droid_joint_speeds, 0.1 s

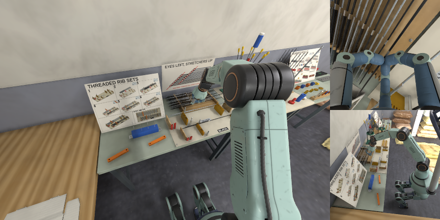R joints 22 27 80 16 44 148, 601 -209 61, 30 0 -95, -95 -2 -30, 1, tips 0 -11 131, 7 4 132, -6 4 133. Torso joints 66. Base. Head -18 45. Camera 86 185 586, 67 -22 -71, -31 -95 0

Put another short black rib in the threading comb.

[0.09, -0.35, 0.13, -0.10, 0.35, 0.03, 1.00, 0.000, 0.000, 0.000, 0.000, 0.000, 0.000, 0.000, 0.000, 0.000, 0.000, 0.000, 0.000, 0.00, 0.00, 0.00]
